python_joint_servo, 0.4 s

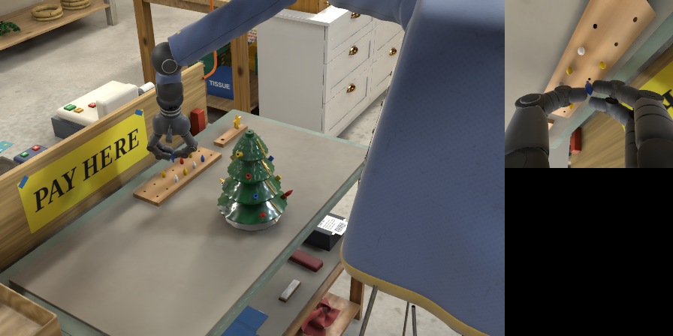R joints 89 30 -120 74 -59 -7 107, 941 -315 86, 19 -14 -97, 86 49 10, 4, tips 0 -14 158, 15 14 160, -15 10 159. Torso joints 864. Base. Camera -151 899 1070, 46 -70 -54, -85 -53 -3
arm.servo_j([1.556, 0.529, -2.091, 1.294, -1.023, -0.119, 1.864])
arm.gripper.move(0.004)
arm.move_thumb(0.000, -0.014, 0.158)
arm.move_index(0.015, 0.014, 0.160)
arm.move_middle(-0.015, 0.010, 0.159)
torso.move(0.864)
base.move(0.000, 0.000, 0.000)

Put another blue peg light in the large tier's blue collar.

arm.servo_j([1.656, 0.501, -2.173, 1.546, -1.080, -0.197, 1.573])
arm.gripper.move(0.003)
arm.move_index(0.015, 0.014, 0.159)
arm.move_middle(-0.015, 0.011, 0.159)
